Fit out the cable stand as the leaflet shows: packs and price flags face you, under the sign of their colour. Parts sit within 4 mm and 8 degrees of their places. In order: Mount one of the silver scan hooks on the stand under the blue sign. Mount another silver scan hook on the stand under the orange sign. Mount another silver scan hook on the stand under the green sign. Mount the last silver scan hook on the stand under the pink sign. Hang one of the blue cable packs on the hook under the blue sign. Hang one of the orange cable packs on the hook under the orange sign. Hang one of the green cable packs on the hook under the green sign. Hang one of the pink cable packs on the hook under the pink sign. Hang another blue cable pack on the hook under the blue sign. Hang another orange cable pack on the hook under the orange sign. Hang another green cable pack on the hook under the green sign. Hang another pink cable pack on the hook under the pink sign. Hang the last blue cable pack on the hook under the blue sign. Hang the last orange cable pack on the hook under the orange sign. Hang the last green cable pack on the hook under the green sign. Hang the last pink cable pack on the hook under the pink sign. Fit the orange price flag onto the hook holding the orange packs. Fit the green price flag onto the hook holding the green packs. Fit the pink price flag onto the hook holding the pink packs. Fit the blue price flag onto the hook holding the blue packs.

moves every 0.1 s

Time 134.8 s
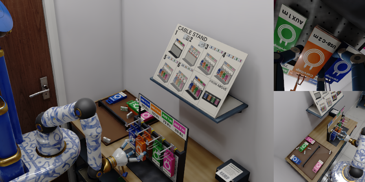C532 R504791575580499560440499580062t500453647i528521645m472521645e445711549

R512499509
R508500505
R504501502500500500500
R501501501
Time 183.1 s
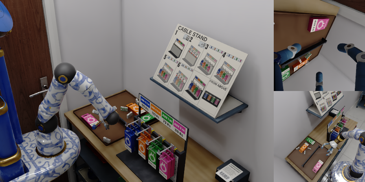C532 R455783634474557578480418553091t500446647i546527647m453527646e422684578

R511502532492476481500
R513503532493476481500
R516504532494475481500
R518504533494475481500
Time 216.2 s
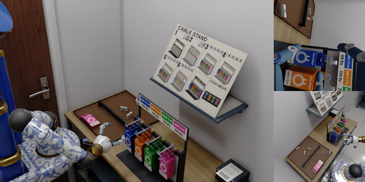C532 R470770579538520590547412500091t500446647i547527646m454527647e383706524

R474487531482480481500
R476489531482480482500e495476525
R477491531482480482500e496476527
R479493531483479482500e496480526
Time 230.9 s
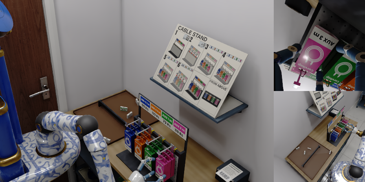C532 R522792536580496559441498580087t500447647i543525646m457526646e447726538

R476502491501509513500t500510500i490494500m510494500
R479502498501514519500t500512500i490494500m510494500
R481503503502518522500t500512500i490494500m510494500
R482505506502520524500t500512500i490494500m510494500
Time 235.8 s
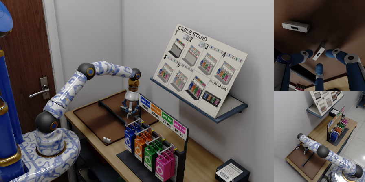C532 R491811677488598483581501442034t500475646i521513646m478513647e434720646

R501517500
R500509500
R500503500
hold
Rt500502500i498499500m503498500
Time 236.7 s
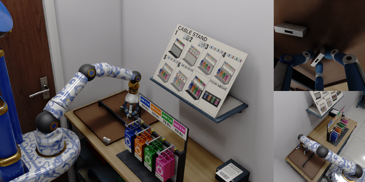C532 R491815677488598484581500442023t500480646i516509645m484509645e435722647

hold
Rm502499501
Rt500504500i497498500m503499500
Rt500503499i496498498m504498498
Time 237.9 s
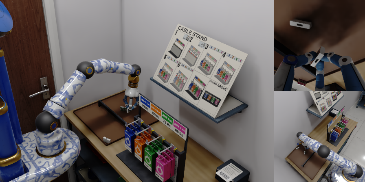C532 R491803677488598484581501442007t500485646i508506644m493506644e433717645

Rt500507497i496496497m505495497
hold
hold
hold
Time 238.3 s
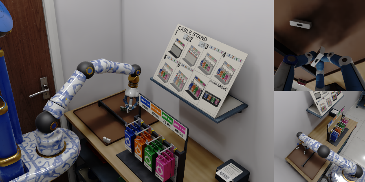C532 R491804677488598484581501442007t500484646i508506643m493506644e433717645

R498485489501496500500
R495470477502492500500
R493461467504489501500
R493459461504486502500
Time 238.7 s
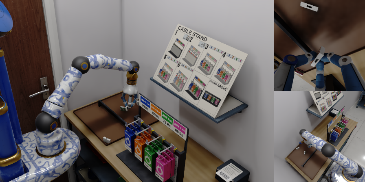C532 R489791666489599487588503453007t500484646i508506643m493506644e429706638

R494459457503485502500
R493459455503485502500
R493460455504484502500
R494462453504484501500
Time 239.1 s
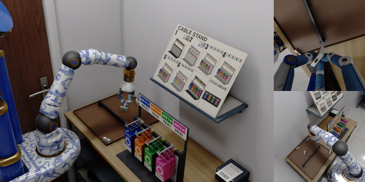C532 R486773647491599491597507476007t500484646i508506643m493506644e421691622

R496463452503484501500
R496464451503484501500
R498466450503484500500
R499468449503483500500
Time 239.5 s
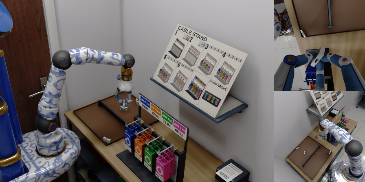C532 R485758626493600495600507501007t500484646i508506643m493506644e413682607

R503470448503483500500
R505473446503484500500
R509477445503484500500
R512480445503483500500
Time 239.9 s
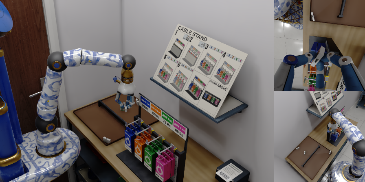C532 R488747603494600500596506526007t500484646i508506643m493506644e410679598

R516485445502483501500
R519489445502484501500
R523495447502484501500
R525500449502484502500
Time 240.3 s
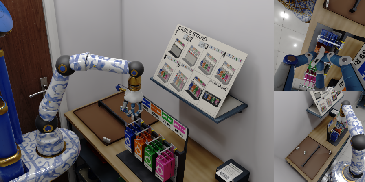C532 R497743579492600503587505549007t500484646i508506643m493506644e420682594

R523506457502486503500
R519510468502489503500
R511507483501494501500
hold
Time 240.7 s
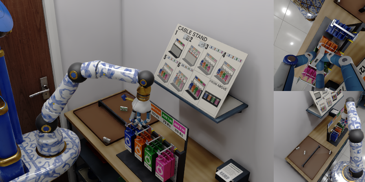C532 R504746568488599505579506561007t500484646i508506643m493506644e434689590

hold
hold
R500500500
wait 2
R499500500
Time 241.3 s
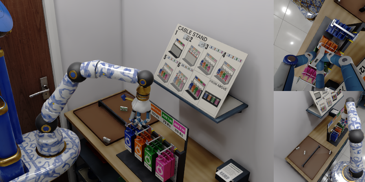C532 R504746568489599505579506561007t500484646i508506643m493506644e433689590

hold
hold
hold
R500511500499500500500
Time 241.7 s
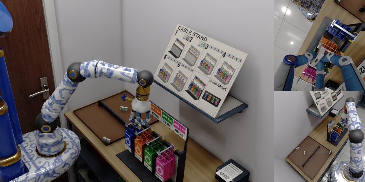C532 R503746568489599504579506561007t500484646i508506643m493506644e433689590

R499521501498500501500
R499520501
R500513500
R500507500
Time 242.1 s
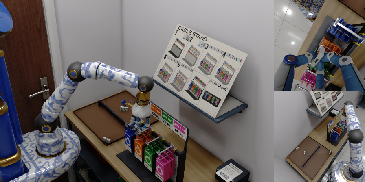C532 R503754568488599503579508561007t500484646i508506643m493506644e433689591

hold
R499500501
R499500502499500499500
R498500503494500495500
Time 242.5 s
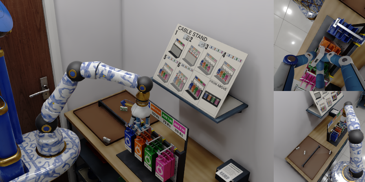C532 R503755568489599501579508560007t500484646i508506643m493506644e432688591

R498500504490501492500
R497500504488501491500
R498502503488500491500
R498502503490500492500
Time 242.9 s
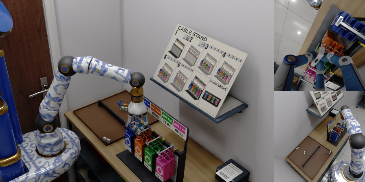C532 R502755569502599484581507559007t500484646i507506643m494506644e422683595

R499502503492501493500
R500502502495501496500
R500501500498500499500
R501500500
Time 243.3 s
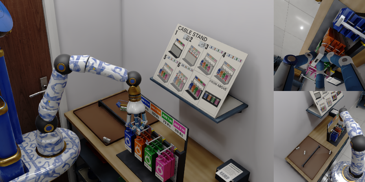C532 R502756570507597478581507558007t500484646i507506643m494506644e418682596

hold
hold
R500503500
R501506500
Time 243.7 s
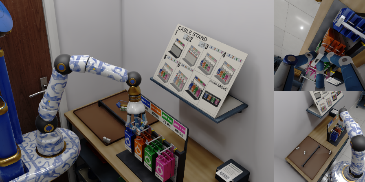C532 R502757570507597478581507558007t500484646i507506643m494506644e418682596

R501508500
R501508501t500506497i497497498m503497498
R501504501501500499500t500502499i499499499m501499499
R501501501t500500499i500501500m499501500
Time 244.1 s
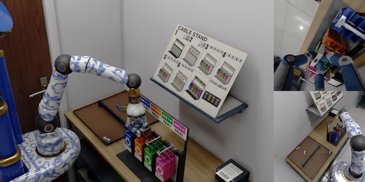C532 R502759570508597479582506558007t500483646i508506643m494506644e418682596

Rt500499500i501501500
Rt500499499i502502500m498502500
Rt500499500i503502500m497502500
Rt500498499i503502500m497502500
Rt500498500
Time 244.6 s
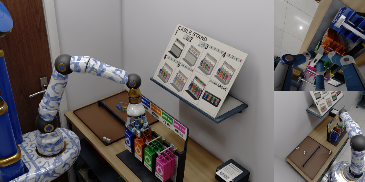C532 R502759570508597479581506558014t500480646i510508643m491508644e418682596

Rt500498500
Rt500499500i502501501m497501501
Ri504501502m495502502
Ri505502502m494502502
Ri505501503m495501502
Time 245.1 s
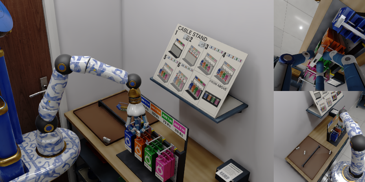C532 R502759570508597479581506558021t500479646i514509645m486510645e418682596

R500498500t500500501i504501502m496501502
R499486501m497500501
R497475505500499501500t500497500i504502500m495502500
R488476519502497501500i504502500
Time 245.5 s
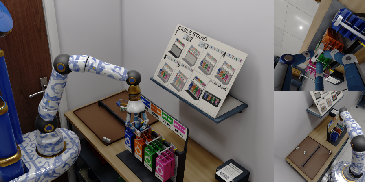C532 R502754571507597479581506558026t500478647i518510646m482510647e417681595

R480483535503495502500t500497500i504502500
R475489546504493503500
R475494550504492503500
R475500552504492504500
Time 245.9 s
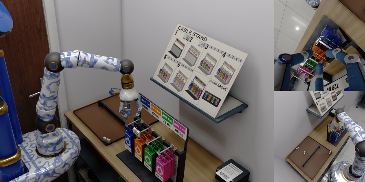C532 R492748589507599484575505566033t500475647i522512646m479512646e406678594

R476505552504492504500
R479510553503491504500
R481513553503491504500
R485518553503492503500
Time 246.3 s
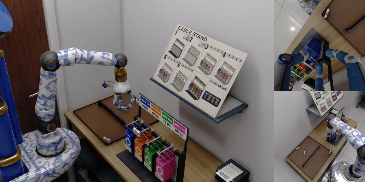C532 R482752612503599489565506575034t500475647i522512646m479512646e403678595

R488521553502492503500
R492523552502492503500
R495525552502492502500
R497527551502492502500e513508527
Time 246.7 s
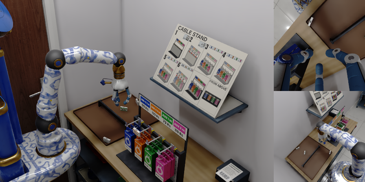C532 R478762635500600491556507583034t500475647i522512646m479512646e408680603

R498528551503492501500e514511530
R500529551503492501500
R501531549502492500500
R502532549503492500500
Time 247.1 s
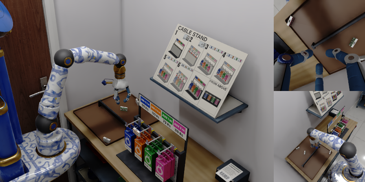C532 R477775657499600493545506589034t500475647i522512646m479512646e414686617

R503532548503493500500
R504533547503493500500
R503535546503493499500
R504537544503493499500
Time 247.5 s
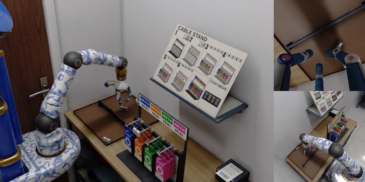C532 R478789678499600496535504593034t500475647i522512646m479512646e422696630

R504538542504493499500
R504536535503495500500
R503531526502496500500
R502518513
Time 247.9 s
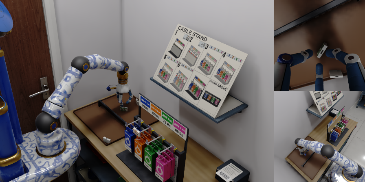C532 R479805693499600499528502596034t500475647i522512646m479512646e428708641

R501506504
R501500500
hold
hold
hold
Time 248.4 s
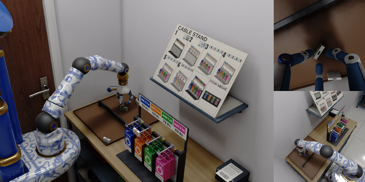C532 R480806694500600500527500596034t500475647i522512646m479512646e429709641

R501500499
hold
hold
hold
R501509502
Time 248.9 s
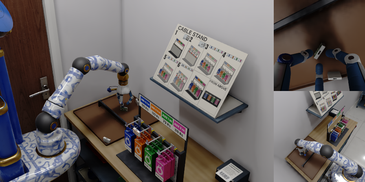C532 R480806694500600500527500596034t500475647i522512646m479512646e429709641

R502518504500499500500
R501520503
R500517501
R500509500
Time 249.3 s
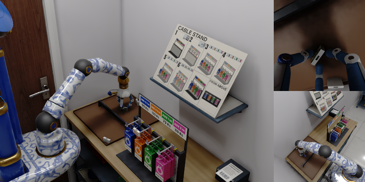C532 R480814695499600499526501596034t500475647i522512646m479512646e431713644

hold
hold
Rt500503500i498499500m502499500
Rt500509500i493496500m507496500
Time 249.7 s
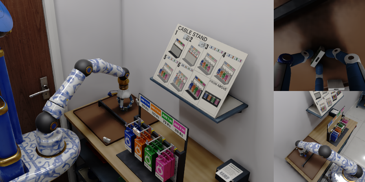C532 R480815695500600500526500596032t500477647i521512646m479512646e431713644

Rt500502500i498499500m501500500
Rt500505498i494497498m506497498
Rt500504500i497499500m502499500
Ri496498500m503498500
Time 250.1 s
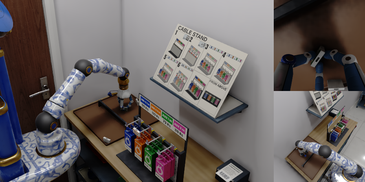C532 R480815695500600500526500596020t500483646i516509646m484509646e431713644

Rm502499501
Rt500502500i497498500m503498501
Rt500502499i498499499m501499499
Rt500506497i495497497m505497497
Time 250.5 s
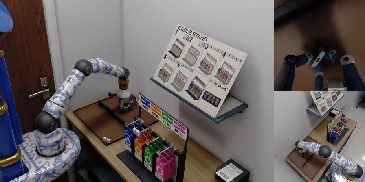C532 R480815695500600500526500596016t500484647i514508646m486508646e431713644

Rt500509496i491494495m508495495
Rt500509496m508495495
R500498500m506495497
R500488500t500509496
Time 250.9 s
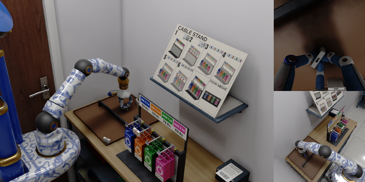C532 R480814695499600500526501596008t500486646i508507644m492507643e431713644

R500478499i496495497m503495498
R499474499
R500477500
R500486500500500500500
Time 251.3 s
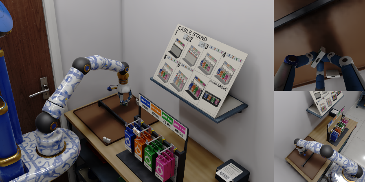C532 R480804695500600500526500596008t500486646i507507644m492507643e429709641

hold
hold
hold
hold
R499486486500502500500
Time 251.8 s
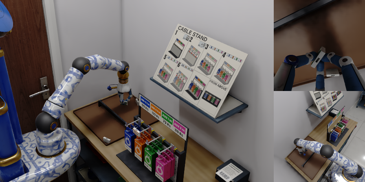C532 R480803695500600500527500596008t500486646i507507644m492507643e429709641

R498471471501503501500
R498463460501504501500
R499464454499506501500
R499465450498506501500
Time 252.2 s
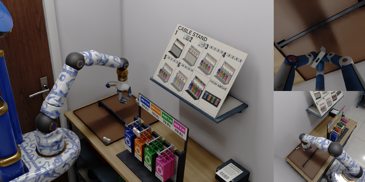C532 R480788677499600501534500594008t500486646i507507644m492507643e424696629

R499466448498506501500
R499467448498506501500
R500468448498506501500
R501469447497506500500
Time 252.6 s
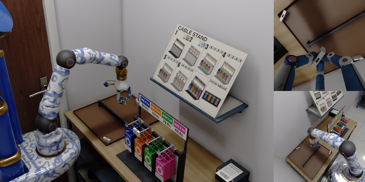C532 R480773654499600499542501591008t500486646i507507643m492507643e416685614

R501470446497507499500
R502471446497507499500
R503472446497507499500
R505473446497508498500
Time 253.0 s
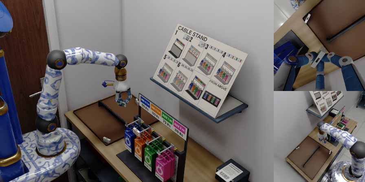C532 R481761631501600496551503586008t500486646i507507643m492507643e408680602

R507474445496508497500
R510475445495508497500
R513477445495508497500
R516479446495508496500
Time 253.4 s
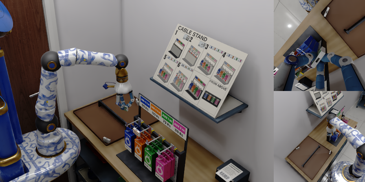C532 R486751607506599491561504579008t500486646i507507643m492507643e404678595

R519480446495508496500
R521483446494509496500
R524487446494509495500
R527490446493508495500
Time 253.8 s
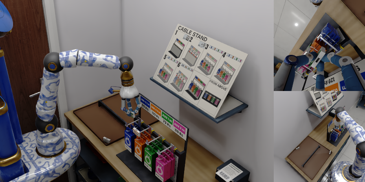C532 R496744584510598482571505570008t500486646i507507643m492507643e407678594

R528492447493508496500
R530497448493508496500
R530502449493508496500
R528508456494507497500e531512504
